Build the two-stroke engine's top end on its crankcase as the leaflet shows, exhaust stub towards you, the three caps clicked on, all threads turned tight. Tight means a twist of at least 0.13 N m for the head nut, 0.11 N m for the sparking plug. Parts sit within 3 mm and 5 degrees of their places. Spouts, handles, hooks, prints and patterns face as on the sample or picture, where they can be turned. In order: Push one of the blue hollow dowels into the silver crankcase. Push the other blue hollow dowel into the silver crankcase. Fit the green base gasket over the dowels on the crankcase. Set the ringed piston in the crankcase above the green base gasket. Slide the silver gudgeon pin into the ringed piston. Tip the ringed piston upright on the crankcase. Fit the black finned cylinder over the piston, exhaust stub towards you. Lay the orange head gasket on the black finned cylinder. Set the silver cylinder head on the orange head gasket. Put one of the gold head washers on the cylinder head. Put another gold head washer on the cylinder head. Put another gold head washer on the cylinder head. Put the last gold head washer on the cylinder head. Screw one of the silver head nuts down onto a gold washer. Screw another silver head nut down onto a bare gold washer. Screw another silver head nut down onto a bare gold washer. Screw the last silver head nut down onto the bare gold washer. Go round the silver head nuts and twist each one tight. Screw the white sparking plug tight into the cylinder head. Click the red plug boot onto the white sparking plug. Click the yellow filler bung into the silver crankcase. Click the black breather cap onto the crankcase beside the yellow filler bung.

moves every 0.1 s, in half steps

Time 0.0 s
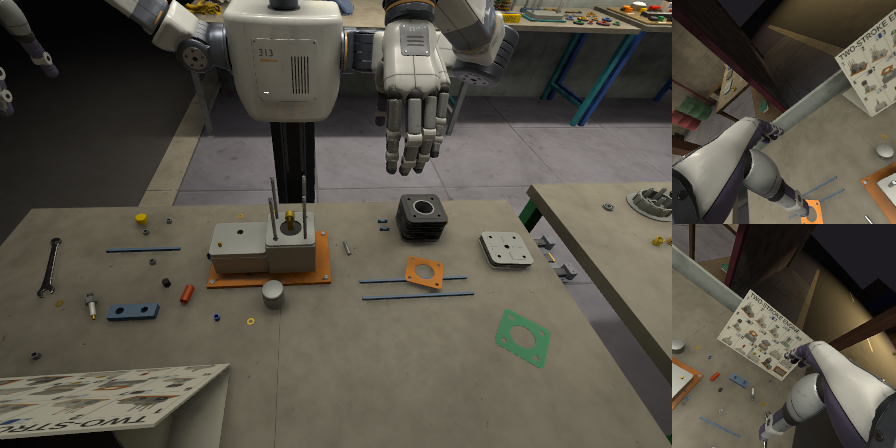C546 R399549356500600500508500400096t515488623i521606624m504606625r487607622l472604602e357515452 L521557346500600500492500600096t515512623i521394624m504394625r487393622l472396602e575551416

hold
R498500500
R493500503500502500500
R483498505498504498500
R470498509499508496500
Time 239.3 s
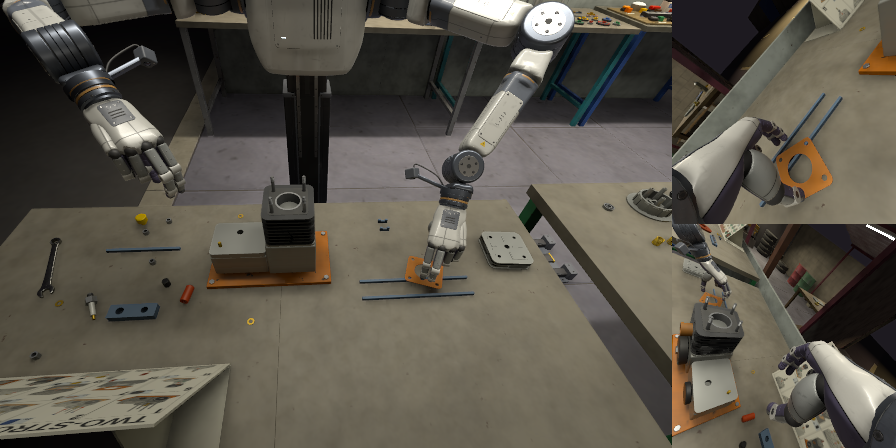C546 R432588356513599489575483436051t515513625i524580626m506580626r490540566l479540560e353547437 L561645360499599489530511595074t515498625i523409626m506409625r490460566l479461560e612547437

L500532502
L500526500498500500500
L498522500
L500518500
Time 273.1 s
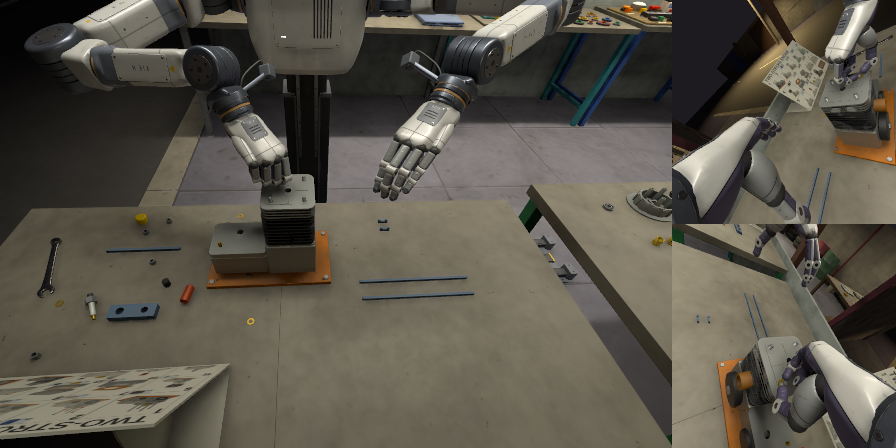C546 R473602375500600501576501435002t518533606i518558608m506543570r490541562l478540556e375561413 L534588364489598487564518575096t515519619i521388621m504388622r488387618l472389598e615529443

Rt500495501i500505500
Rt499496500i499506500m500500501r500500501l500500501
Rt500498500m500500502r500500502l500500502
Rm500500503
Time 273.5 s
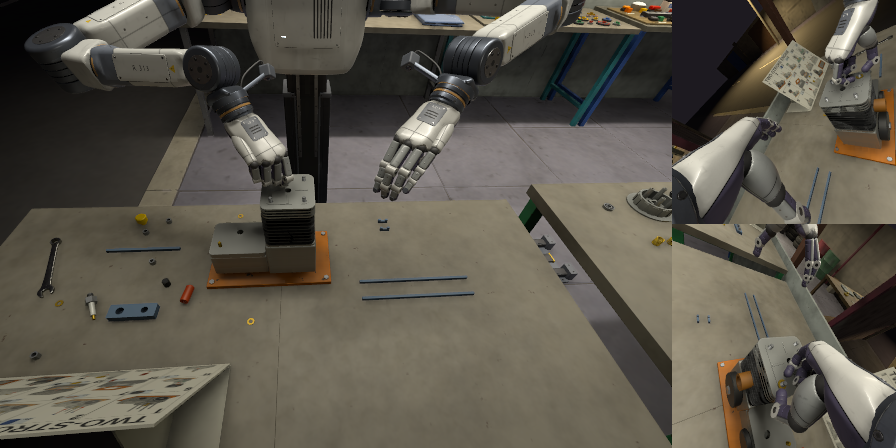C546 R473602375500600501576501435010t518529607i518564608m506543572r490541564l478540558e375561413 L534588364489598487564518575096t515519619i521388621m504388622r488387618l472389598e615529443

Ri500501500r500500502
Rm500500502l501500501
Rr500500502
hold
Rl500500501
hold
R497484485
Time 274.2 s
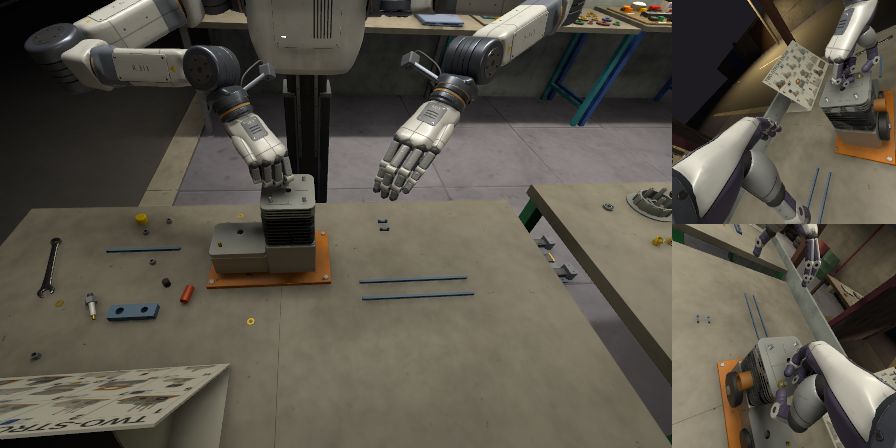C546 R473602375500600501576501435010t518529607i518565608m506543574r490541566l478539560e375561412 L534588364489598487564518575096t515519619i521388621m504388622r488387618l472389598e615529443

R491456462500498500500
R483446436500496500500
R480456413500494500500
R477486404500492500500e513482484
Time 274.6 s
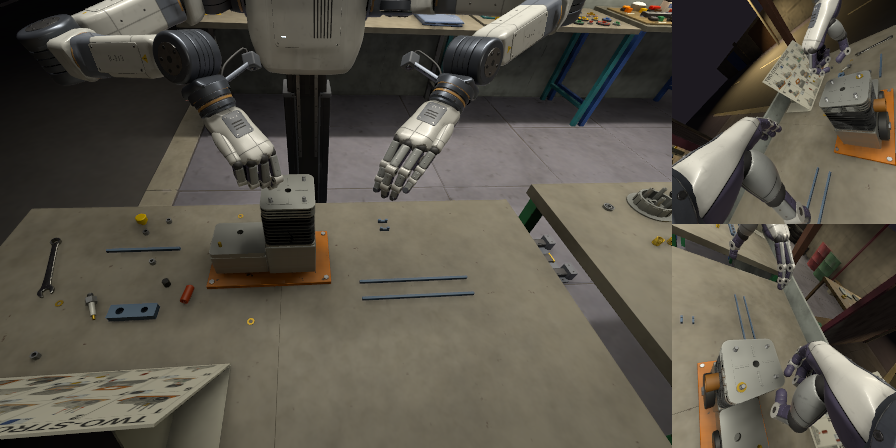C546 R470593363500600501577501436010t518529607i518565608m506543574r490541566l478539560e376556410 L534588364489598487564518575096t515519619i521388621m504388622r488387618l472389598e615529443

R477518404498492500500
R478554419498492500500
R483582438500492500500
R486598453500494500500
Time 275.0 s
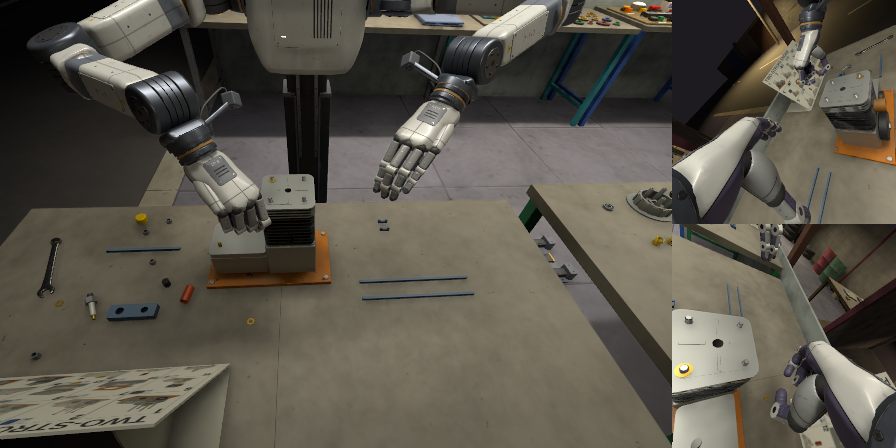C546 R465605344500600502581501442010t518529607i518565608m506543574r490541566l478539560e380559407 L534588364489598487564518575096t515519619i521388621m504388622r488387618l472389598e615529443

R490602457498494500500
R489602459498494500500
R490602457498492500500
R490600457498492500500e538536493
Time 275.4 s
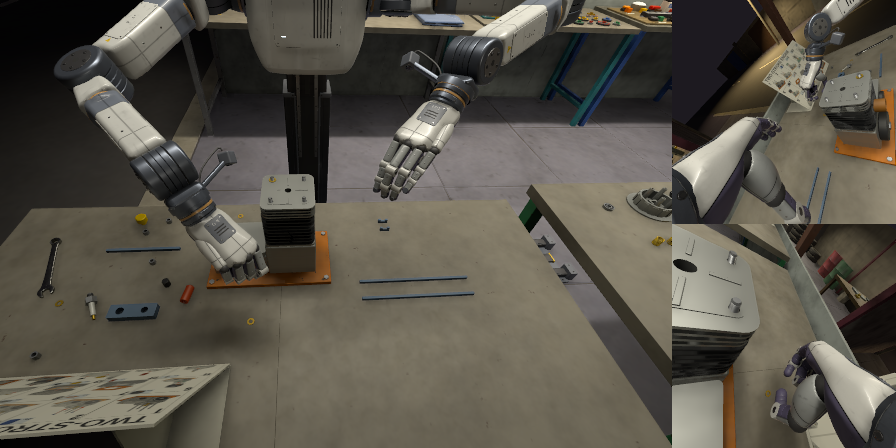C546 R463626335500600501584501446010t518529607i518565608m506543574r490541566l478539560e387568407 L534588364489598487564518575096t515519619i521388621m504388622r488387618l472389598e615529443

R490600457498494500500
R489600463498494502500
R491598472
R495576481
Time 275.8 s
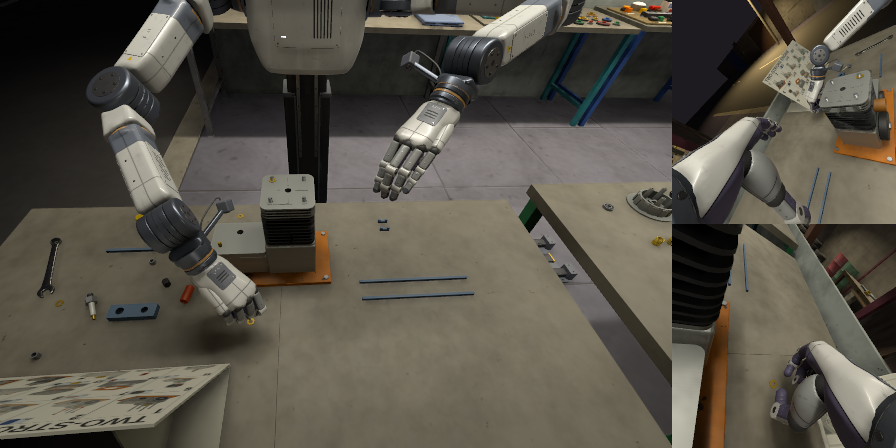C546 R461645329500600501586501449010t518529607i518565608m506543574r490541566l478539560e398577405 L534588364489598487564517575096t515519619i521388621m504388622r488387618l472389598e615529443

R499536492
hold
hold
R498498502500498500500
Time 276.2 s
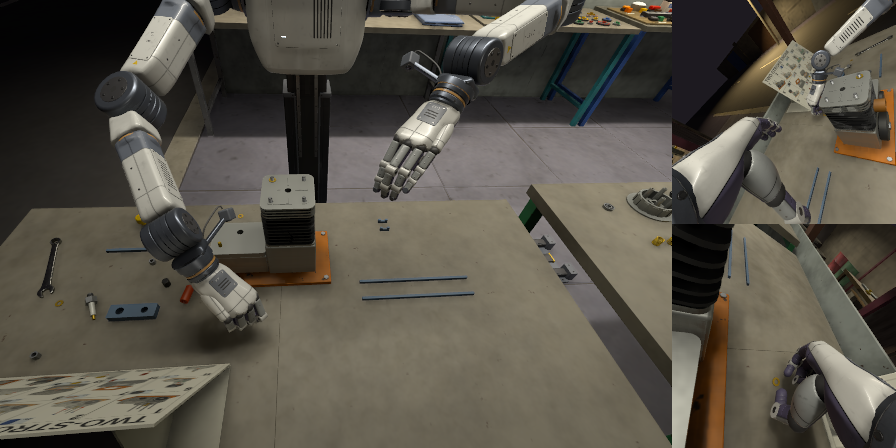C546 R461650328500600500586501449010t518529607i518565608m506543574r490541566l478539560e400579405 L534588364489598487564518575096t515519619i521388621m504388622r488387618l472389598e615529443

hold
R500500500
hold
R507506497
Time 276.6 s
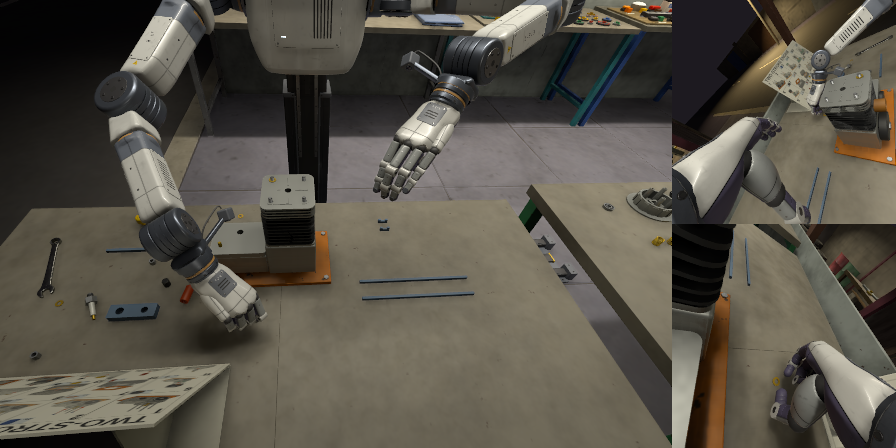C546 R461650328500600500587501450010t518529607i518565608m506543574r490541566l478539560e400579405 L534588364489598487564518575096t515519619i521388621m504388622r488387618l472389598e615529443

R516518491500502500500
R519526487
R510528492
R502526498
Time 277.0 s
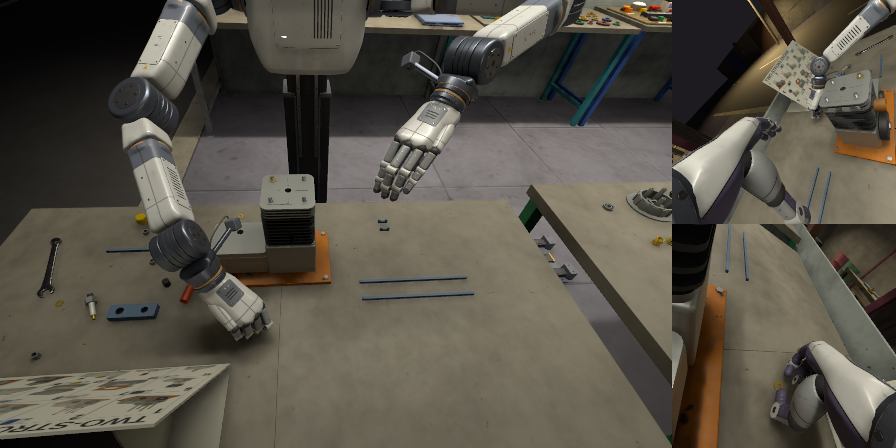C546 R464655326500600501586501449010t518529607i518565608m506543574r490541566l478539560e406581404 L534588364489598487564518575096t515519619i521388621m504388622r488387618l472389598e615529443

R500524500
R498516500
R500508500
R500508502500500500500
